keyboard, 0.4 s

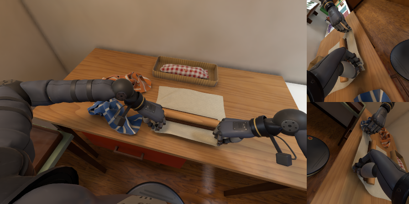R 264 508 198, -1 100 0, -94 -1 34, 0, tips 15 43 125, 24 50 126, 1 50 127, -12 47 122, -28 49 109. L 3 508 263, 1 100 -1, -99 1 17, 0, tips 17 -44 122, 22 -58 125, 4 -57 124, -13 -53 122, -27 -55 109. Base. Head 15 52. Camera 1408, 0 79 62, 100 0 0

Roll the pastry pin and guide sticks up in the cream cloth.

R> d2 r5 w2 L> d1 r4 w3
